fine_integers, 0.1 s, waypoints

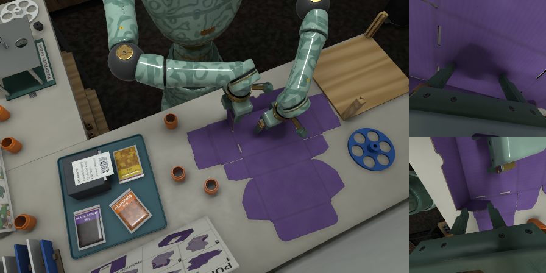R 498 -70 99, -1 1 -100, 100 -7 -2, 44. L 556 56 16, -15 0 -99, 0 -100 0, 102. Camera 851 -346 907, -36 18 -92, 42 91 1
49791,-6983,9859,-22859,-21299,68,4421,55640,5586,1604,-31309,-3,2405,10224

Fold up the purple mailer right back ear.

55008,-11538,10470,-28157,-12995,-35,8674,55276,5698,587,-31221,-25,2547,10311
